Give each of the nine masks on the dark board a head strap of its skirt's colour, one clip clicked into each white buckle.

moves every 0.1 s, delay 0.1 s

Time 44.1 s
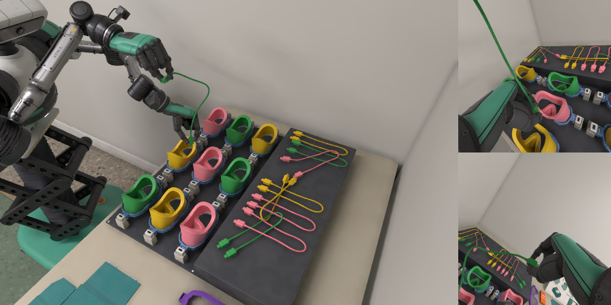C542 R458594425547586480579449468003t516534624i516560625m506545563r490543556l478542551e376606379 L467661446517595472408506462004t515467624i516441625m506455563r490458556l478458551e396623526

hold
hold
R496504498500500501500 L501499503500503500500
R493511494501501503500 L504499507500506500500
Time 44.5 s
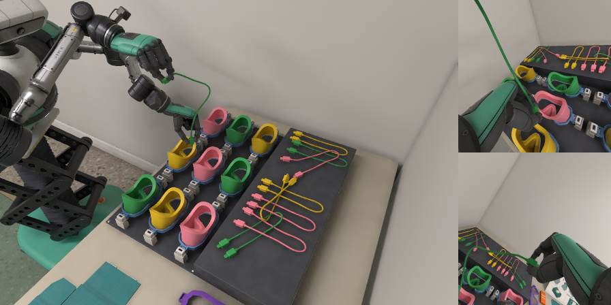C542 R458594425547586480580449468003t516534624i516560625m506545563r490543556l478542551e376606378 L468661446517595472407506463004t515467624i516441625m506455563r490458556l478458551e396623526

R489523488502502507500 L509500513500512501500
R485533483503503510500 L512500518500517502500
R479543478504504513500 L516500523501522502500
R476549475504504514500 L516500524501526502500
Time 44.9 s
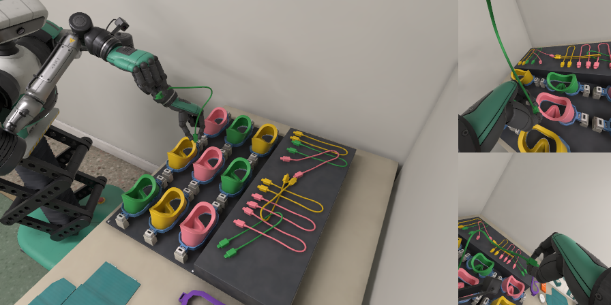C542 R452607419535592482584460463003t516534624i516560625m506545563r490543556l478542551e371611373 L472661453509595470401504483004t515467624i516441625m506455563r490458556l478458551e397625535

R474552474504504514500e474515477 L512501516501526502500
R475553474504504513500 L506502505501523501500
R474553475504504512500 L496502488501520500500
R474553476504503511500 L488505475501517501500
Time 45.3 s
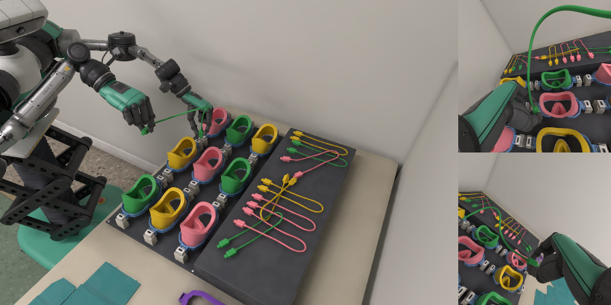C542 R442629409518597486587478457003t516534624i516560625m506545563r490543556l478542551e360618364 L474662455498596471401503516004t515467624i516441625m506455563r490458556l478458551e397627539

R474553478503503509500 L481506463500516501500e500501480
R474554479503503508500 L478507458500514500500
R475554479503503507500 L476505455501513500500
R476552480503502507500 L475505453501513500500e496495468
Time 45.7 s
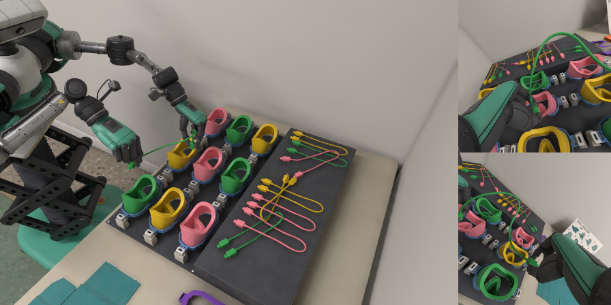C542 R431651400506599490587490452003t516534624i516560625m506545563r490543556l478542551e346623357 L466665440491596473407501535004t515467624i516441625m506455563r490458556l478458551e397628530

R478548483503502507500 L476504456501512500500e496487469
R481541486502502506500t502514495 L479503462500509500500e496489472
R487530490 L485502472500506500500e496496477
R492519494501501502500 L490501481500504500500
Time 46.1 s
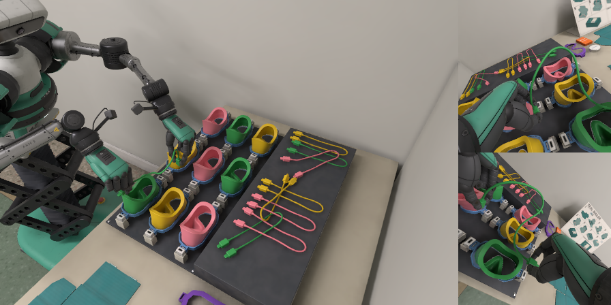C542 R424668394498600492587498450003t516535624i516560625m506545563r490543556l478542551e336624355 L458667424487596475412501548004t515467624i516441625m506455563r490458556l478458551e395624518

R496509498 L495500491500502500500
Rt501512496i501487496
hold
hold
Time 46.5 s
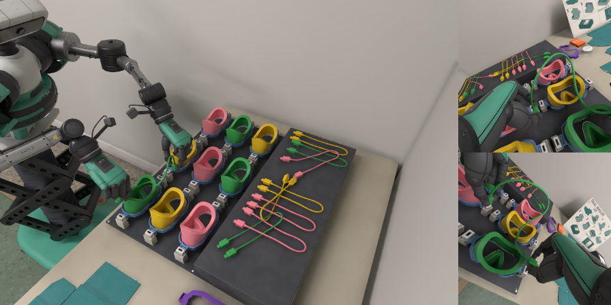C542 R422670393497600493586499450003t516535624i515561626m506545563r490543556l478542551e335624355 L456667422487596476413501550004t515467624i516441625m506455563r490458556l478458551e394624516

hold
hold
hold
R500503500
R500506500t500509498i502489497
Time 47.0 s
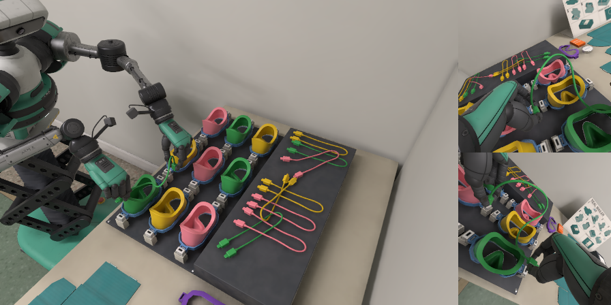C542 R423671393497600493586499450003t516535624i515561626m506545563r490543556l478542551e335624355 L456667422487596476413501549004t515467624i516441625m506455563r490458556l478458551e394624516

R500510500t500507498i502491497
R500511500500499501500t500506498i501492498
R499511500i501493498r500500501
R500510500t500506498i501494498m500500501l501499501
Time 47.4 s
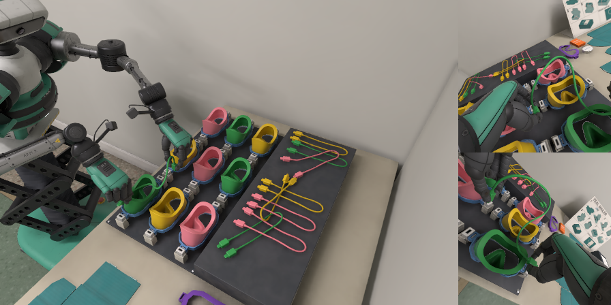C542 R423675393497600493587500450004t516534624i515561626m506545563r490543556l478542551e335625355 L456667422487596476413501549004t515467624i516441625m506455563r490458556l478458551e394624516

R501510502t500505499m500500502r500499502l501499502
R502510503i501495499m500500503r500499502
R502507504i500495499r500499502l501499502
R502504504
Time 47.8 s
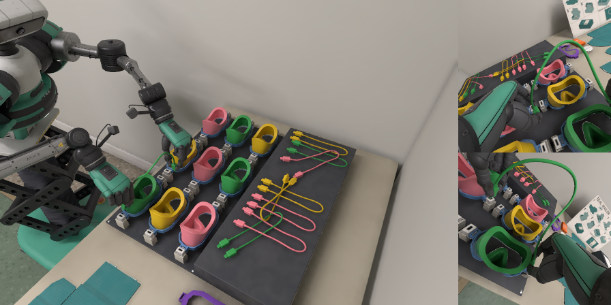C542 R423679394496600493587500450004t515534624i516561626m507545566r490542558l478541553e336626355 L456667422487596476413501549004t515467624i516441625m506455563r490458556l478458551e394624516

R501502503t501505499m500499502r500500501
Rt501504499i501494498r500500501l500500501
hold
Rr500500501
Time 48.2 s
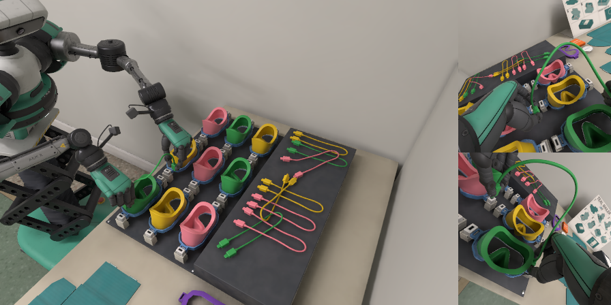C542 R423679394497600493587500450003t514534624i515561626m507543567r490542560l478540554e337626355 L456667421487596476413501549004t515467624i516441625m506455563r490458556l478458551e394624516

hold
R500499501t501508498i501491498
Rt502512496i502487496m500501499r500500499l501500499
R499498499t502513496i502486495m500501498r500501497l500501498
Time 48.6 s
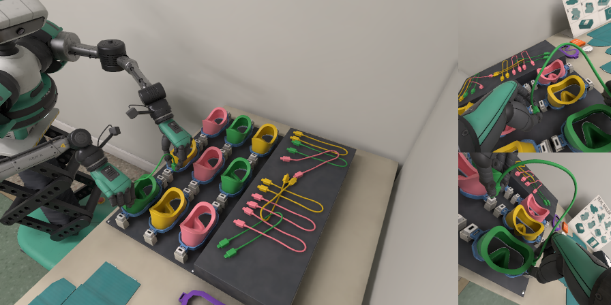C542 R423679394497600493587500450003t514534624i515560626m507544567r490542560l478540554e337626355 L456667421487596476413501549004t515467624i516441625m506455563r490458556l478458551e394624516

R497497495500500499500m500500497
R494495490502501497500m500500497l500501498 L497501502
R491494486508501493500r500501498 L492504504500500499500
R488493483513502489500m500501498 L486508507500499497500
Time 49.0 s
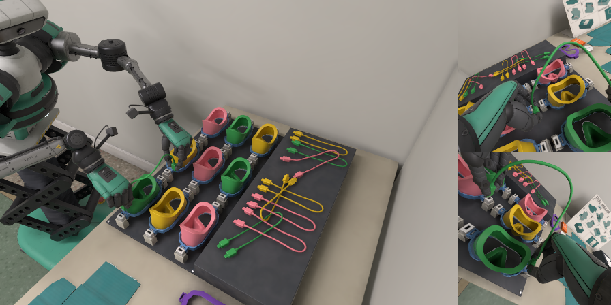C542 R422678391501600497586498450003t514534624i516560625m507544564r490543557l478541552e330624354 L455668422487596476413501549004t515467624i516441625m506455563r490458556l478458551e395625518

R488494482516503486500 L481511509499499496500
R489495486515503487500e452488503 L478513511499499496500
R494497492510501492500 L477514511499499496500
R498498497 L479513510499498497500e502499521
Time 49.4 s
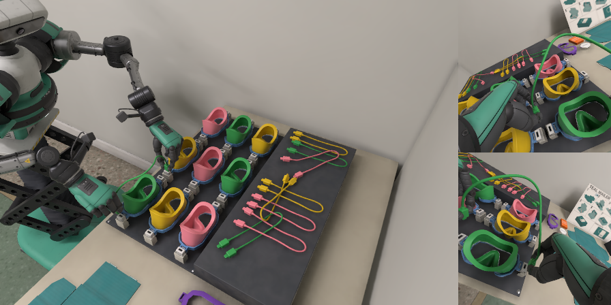C542 R418676386517597516584494447003t514534624i516560625m507545563r490543556l478542551e312619354 L447673426494596475412507548004t515467624i516441625m506455563r490458556l478458551e397626529

R500500499501500499500 L483510508499499498500
L489506505500499498500
hold
L499500501500500500500
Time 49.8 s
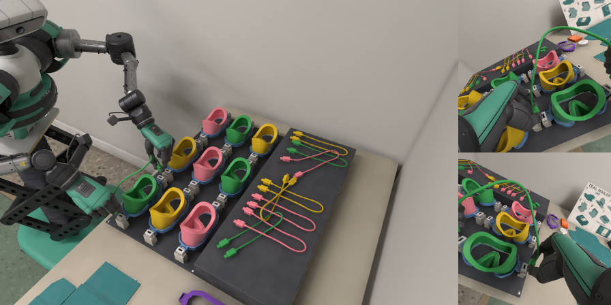C542 R418676386518597517584494447003t514534624i516560625m507545563r490543556l478542551e312618354 L442676428497596474412510546004t515467624i516441625m506455563r490458556l478458551e397626534

hold
hold
hold
R501501501500500501500 L498501498
R502503503500499502500 L498503496
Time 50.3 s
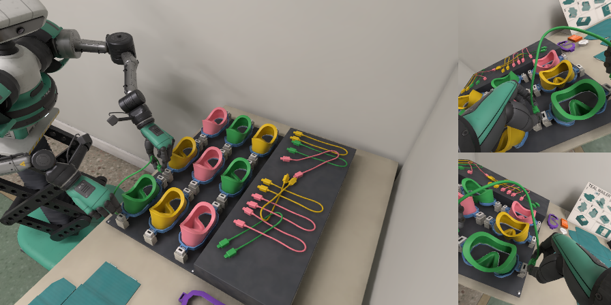C542 R418676386518597517584494447003t514534624i516560625m507545563r490543556l478542551e312618354 L443676428497596474412510547004t515467624i516441625m506455563r490458556l478458551e397626534

R503506504499498502500 L498506495
R503508504499498502500 L498507496500499501500
R502508503 L498507498t503487497r500499500
R501506502 L499506499
